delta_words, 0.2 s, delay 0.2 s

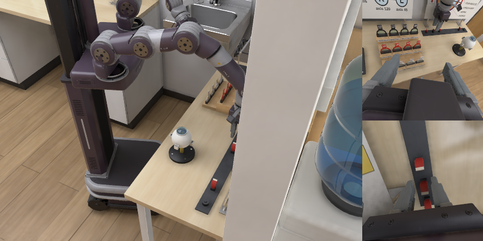R 220 1005 997, -4 100 -9, -89 1 45, 36. L 67 819 1369, 46 54 -71, -79 -11 -60, 94. Base. Camera 1062, 0 68 73, 100 1 0

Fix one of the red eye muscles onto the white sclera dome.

R down 14 tipaway 0 L right 0
